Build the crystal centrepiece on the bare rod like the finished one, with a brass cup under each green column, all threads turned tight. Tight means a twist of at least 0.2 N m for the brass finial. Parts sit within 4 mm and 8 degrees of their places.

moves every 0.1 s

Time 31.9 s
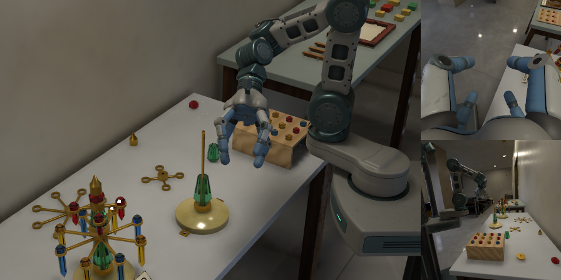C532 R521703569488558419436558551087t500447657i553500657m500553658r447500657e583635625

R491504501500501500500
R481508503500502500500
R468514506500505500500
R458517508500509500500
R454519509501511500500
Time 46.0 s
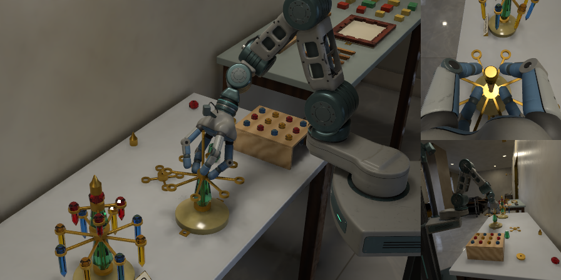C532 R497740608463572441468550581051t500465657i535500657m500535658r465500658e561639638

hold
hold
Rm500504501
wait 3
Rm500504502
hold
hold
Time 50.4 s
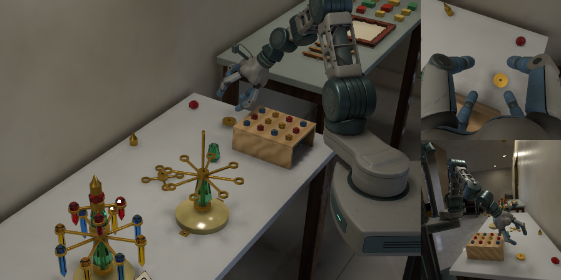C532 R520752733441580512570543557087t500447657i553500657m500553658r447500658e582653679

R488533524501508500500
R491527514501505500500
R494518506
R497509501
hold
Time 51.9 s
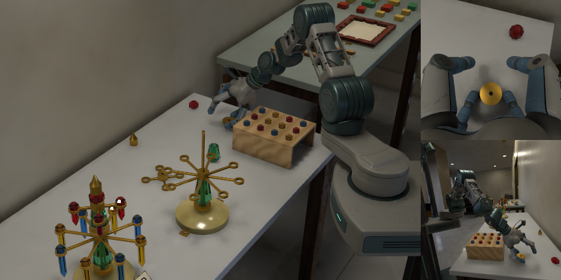C532 R514773741443580517575542551081t500450657i551500658m500550658r449500658e575668689

R500504499t500512500i488500500m500488500r512500500
R500503500t500501500i498500500m500498500r502500500
R500502500t500502499i495500498m500494498r506500498
Rt500505498i491500497m500490497r510500497
R500502500t500508498i488500497m500487497r512500497
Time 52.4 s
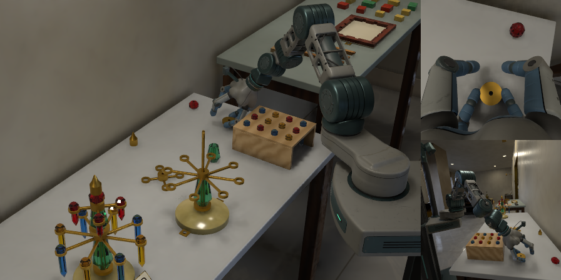C532 R514775741443580517575542551063t500460656i538500656m500542657r458500657e574669690

hold
Ri496500499
hold
hold
R500489499500499500500
R499477498500497500500
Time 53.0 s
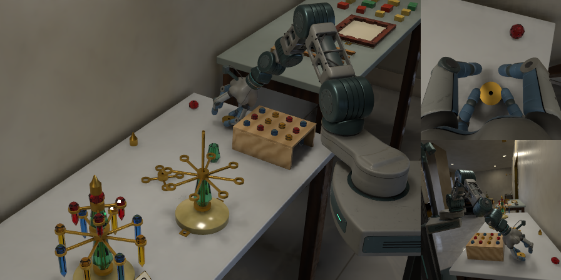C532 R514772741443580517574542552059t500464655i532500654m500542657r458500657e575668689

R498464490500494500500
R496458480500490500500
R494457470500487500500e508471481
R493461463500486500500e508473479
R492464460499485500500
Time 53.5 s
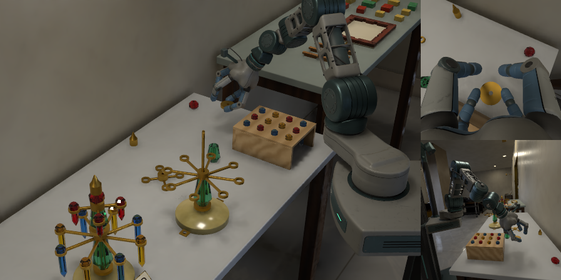C532 R512751727440580505562542566058t500464655i532500654m500542657r458500657e578654680

R491467457499484500500
R491470455500483500500
R492473455500483500500
R492475455499484500500
R492476456499484500500
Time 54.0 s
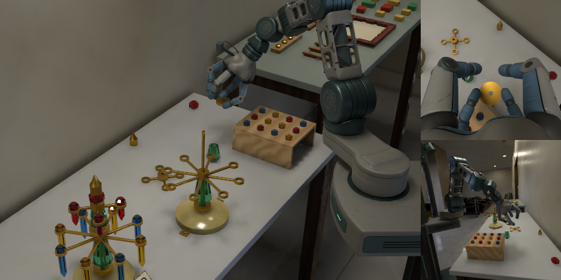C532 R508736703442580488540542581058t500464655i532500654m500542657r458500657e580645667

R492477456499483500500
R492478456499483500500
R492479455499483500500
R493480455500483500500
R494480456500484500500
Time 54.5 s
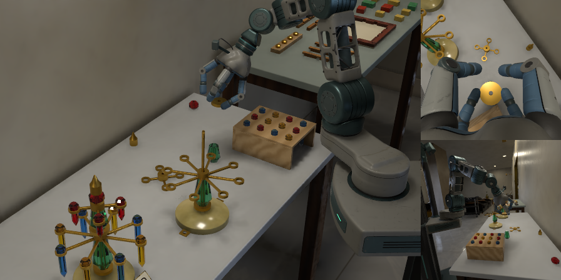C532 R505726681447580472517542589058t500464655i532500654m500542657r458500657e579640657

R493481455499484500500
R493482455499484500500
R493482455500483500500
R493481453500483500500
R493481452499484500500
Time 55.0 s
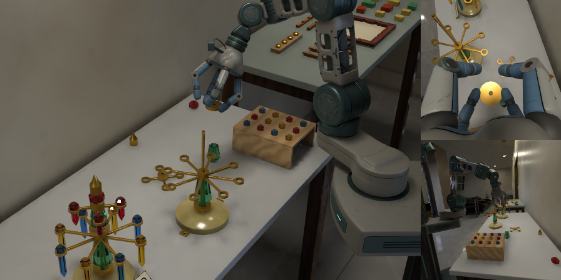C532 R501714653459580457487542590058t500464655i532500654m500542657r458500657e577637648

R493482451499484500500e495498488
R494482450500485500500e494498488
R495481449500485500500
R494482449499486500500
R494484452499487500500
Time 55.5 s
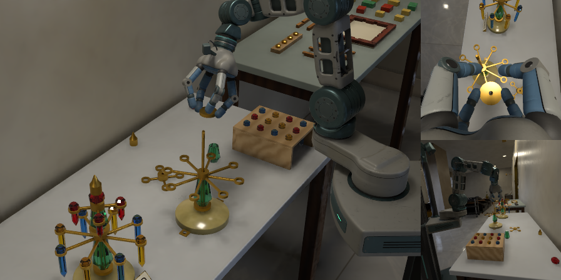C532 R499706629471580448465542584058t500464655i532500654m500542657r458500657e574636640

R495485458500489500500
R496488468500492500500
R497492479499495500500
R499496490
hold
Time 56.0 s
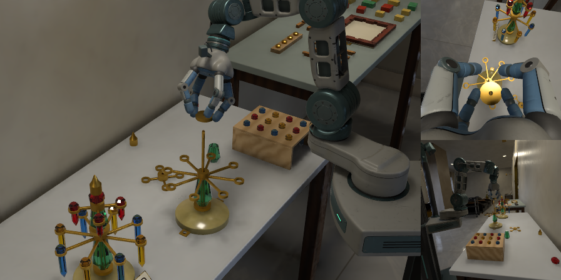C532 R498700614478580444455542579058t500464655i532500654m500542657r458500657e570636635

hold
hold
hold
hold
R499500492
R497501484501500500500
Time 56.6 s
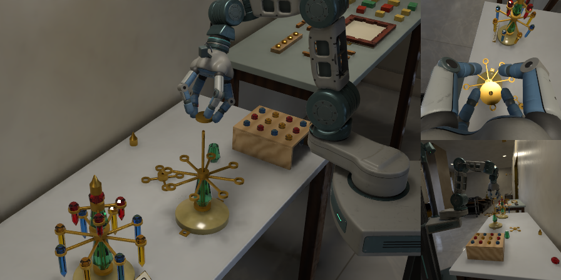C532 R497700612478580444455543578058t500464655i532500654m500542657r458500657e571636634

R497503480
R498505483501500500500
R500506491
R500507497
R500507500
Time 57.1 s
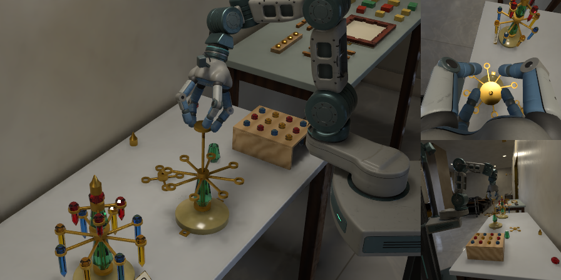C532 R497704606478581445455542579058t500464655i532500654m500542657r458500657e572635630

R500507501
R500512501
R500520500
R500531500
R500538500
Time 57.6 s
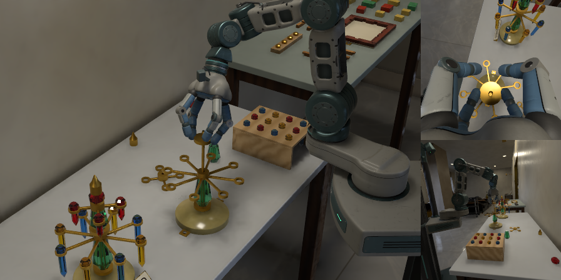C532 R497715606478580445455542579058t500464655i532500654m500541657r458500657e570636631

R500541500
R500540500
R500535500501500500500
R500527500
R500519500
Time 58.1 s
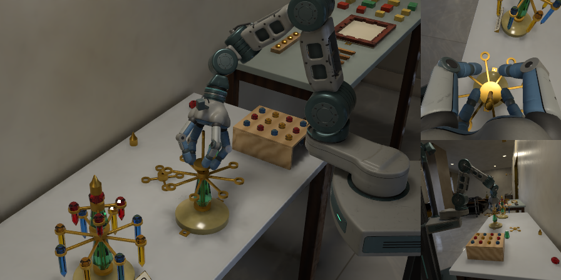C532 R497732606479581445455542579058t500464655i532500654m500541657r458500657e563637633

R500512500m500490497
Rt500496500i505500501m500494498r506500498
Rt500490502i513500503m500503500r498500500
Rt500486502i517500503m500509500r492500500
Ri515500502m500509500r491500500
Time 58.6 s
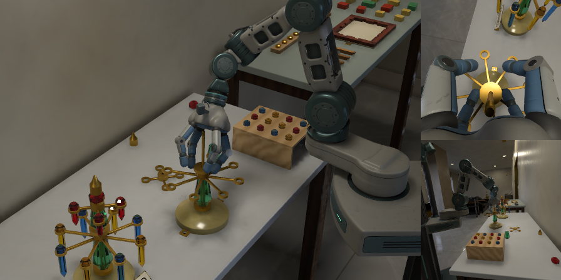C532 R497735606479581445455542579070t500455657i542500657m500545657r455500657e561638634

Ri509500501m500508501r492500501
Rm500503500r497500500
R501499502t500499500m500501500r499500500
R503494508
R506489516
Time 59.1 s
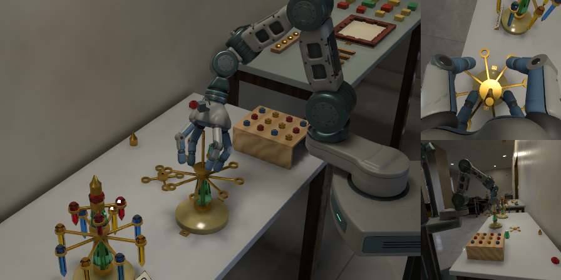C532 R497734607478581445455541579083t500449657i551500658m500551657r449500657e562638634

R513489529500501500500
R518492540500503500500
R519498547500507500500
R516504548500510500500t500501500i499500500m500499500r501500500e516502523
R512510549499512499500
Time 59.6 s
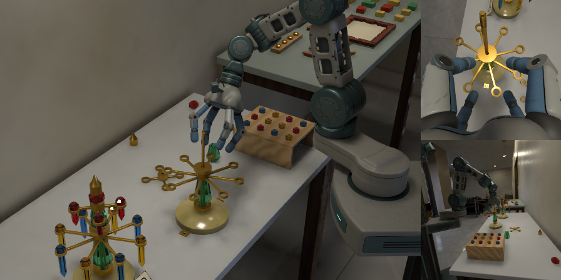C532 R505732631472581448464541584082t500450657i551500658m500551657r449500657e571637642

R508513550499512500500
R504516549500513500500
R501518548500513500500
R499521547499513501500
R498523547500513501500
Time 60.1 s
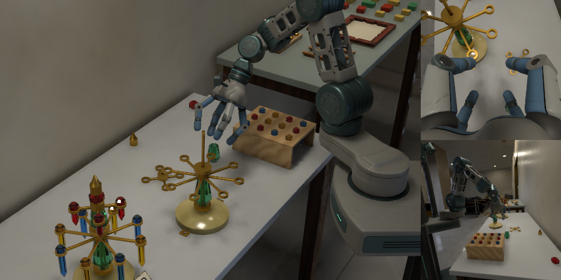C532 R506742657460579454485543589081t500450657i550500658m500550657r449500657e572642657

R497525545500512501500
R497526543500510501500
R498527540500506501500
R499525534
R500520525
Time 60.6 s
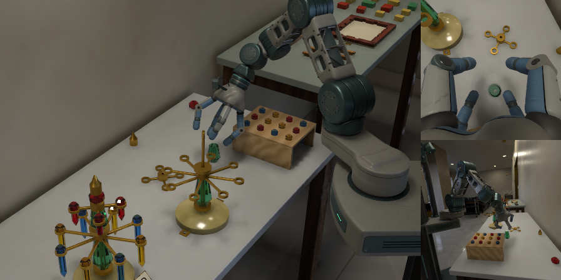C532 R505756678454579459494544590081t500450657i550500658m500550657r449500657e569653674

R500513516
R500506507
hold
hold
R497509497
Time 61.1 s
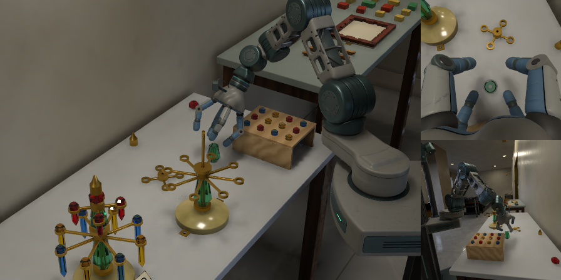C532 R505759681454579459495543590081t500450657i550500658m500550657r449500657e568656677

R495520495
R494527495
R496528496
R498523498
R500516499t500506500i494500500m500494500r506500500
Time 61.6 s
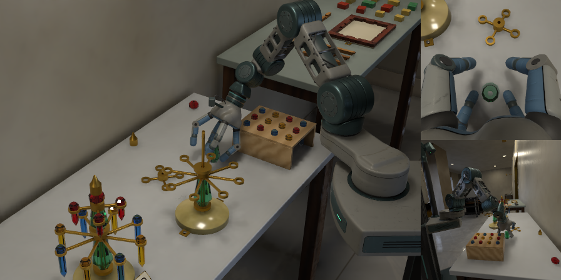C532 R503772679454579459494544590081t500450657i550500658m500550657r449500657e563663681

R500509499t500512500i488500500m500488500r512500500
R500504500t500512500i487500500m500488500r512500500
R500502500t500510500i488500500m500488500r512500500
R500502500t500505500i494500500m500501500r498500500
Rt500501500i498500499m500497499r503500499
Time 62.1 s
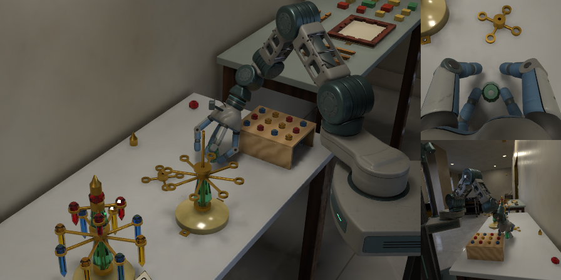C532 R503774679454579459495543590057t500465657i535500658m500541658r458500658e562665682

R500502500t500502499i495500498m500492498r508500498
Rt500505497i490500496m500486496r514500496
Rt500507497i489500496m500485496r515500496
Rt500505498
R500501499m500486496
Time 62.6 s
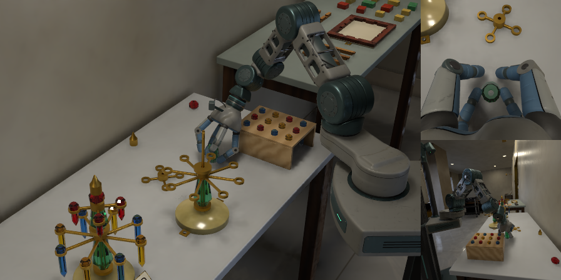C532 R503774679454579459495543590049t500471654i525500653m500539657r460500657e562665682

hold
R500493499
R500482498
R499468491500499500500
R498459481500496500500
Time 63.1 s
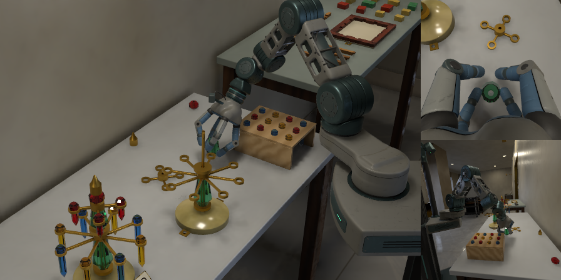C532 R502764677454579459494543590049t500471654i524500653m500539657r460500657e564660678

R497455472500493500500
R496456468500492500500
R496457466500490500500e507478473
R496459465499489500500
R497460465499488500500
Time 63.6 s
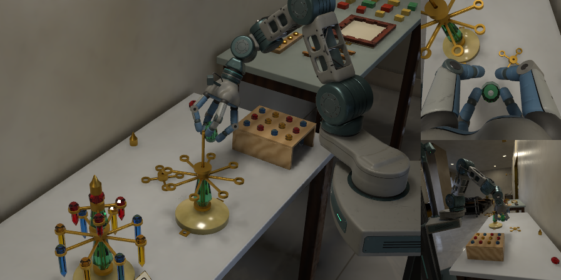C532 R501741659462579452479543588049t500471654i524500653m500539657r460500657e567646663

R496461463500488500500
R496461461500488500500
R497462462499488500500
R496463462499489500500
R496463461499490500500
